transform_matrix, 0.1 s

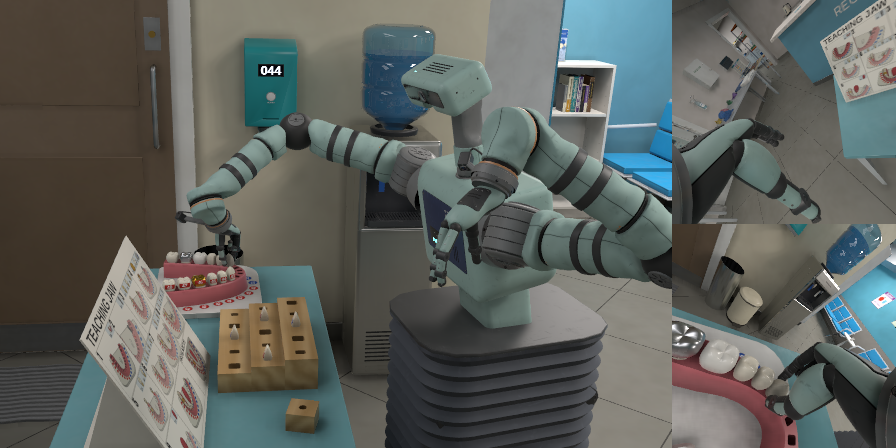R 508 -390 70, 0 0 -100, -72 -69 0, 12, tips 12 22 104, 13 56 105, 6 38 53. L 318 448 360, 0 -1 -100, -86 -50 0, 81, tips 13 10 103, 18 -89 104, 3 -90 105. Base. Camera 770 1309 736, -29 -90 -32, -96 29 3
right matrix: 0.690 -0.724 -0.005 0.508 -0.724 -0.690 0.002 -0.390 -0.004 0.002 -1.000 0.070; gripper: 0.012; thumb: 0.012 0.022 0.104; index: 0.013 0.056 0.105; middle: 0.006 0.038 0.053
left matrix: 0.503 -0.864 0.002 0.318 -0.864 -0.503 -0.006 0.448 0.006 0.001 -1.000 0.360; gripper: 0.081; thumb: 0.013 0.010 0.103; index: 0.018 -0.089 0.104; middle: 0.003 -0.090 0.105
base: 0.000 0.000 0.000

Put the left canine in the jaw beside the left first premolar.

right matrix: 0.711 -0.703 -0.005 0.507 -0.703 -0.711 0.001 -0.385 -0.005 0.002 -1.000 0.094; gripper: 0.018; thumb: 0.012 0.018 0.104; index: 0.013 0.060 0.105; middle: 0.006 0.037 0.058
